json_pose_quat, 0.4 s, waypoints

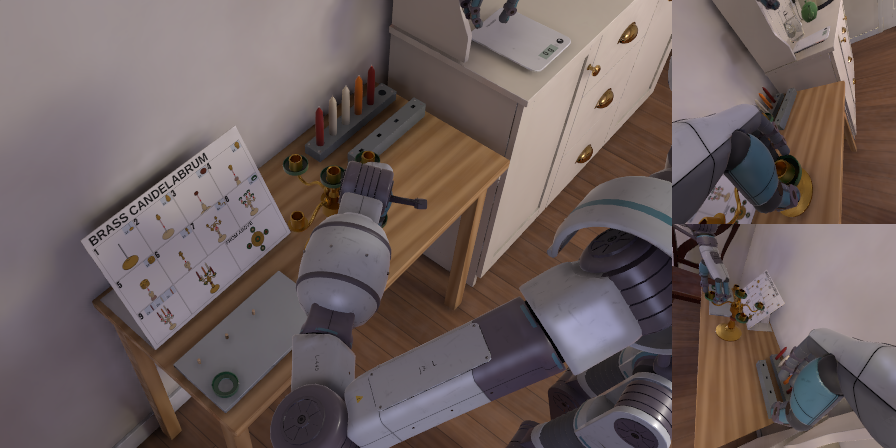R 614 -375 406, -1 0 -100, 64 77 -1, 37, tips 22 29 153, 30 87 155, 5 87 155. L 537 97 228, 2 -1 -100, -61 79 -2, 49, tips 21 -18 153, 30 -87 154, 6 -87 154. Base. Camera -68 888 1485, 41 -45 -79, -75 -67 -1
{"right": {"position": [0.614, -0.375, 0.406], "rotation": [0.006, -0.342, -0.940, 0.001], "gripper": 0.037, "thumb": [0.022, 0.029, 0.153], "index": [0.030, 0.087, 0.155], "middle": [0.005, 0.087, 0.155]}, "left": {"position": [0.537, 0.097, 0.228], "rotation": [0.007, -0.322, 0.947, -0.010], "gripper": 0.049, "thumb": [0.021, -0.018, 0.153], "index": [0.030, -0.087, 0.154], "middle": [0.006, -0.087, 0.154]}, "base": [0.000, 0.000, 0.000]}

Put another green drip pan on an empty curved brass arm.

{"right": {"thumb": [0.021, 0.029, 0.153]}, "left": {"position": [0.538, 0.097, 0.227], "gripper": 0.063, "thumb": [0.021, -0.010, 0.153], "index": [0.030, -0.098, 0.155], "middle": [0.006, -0.098, 0.154]}}
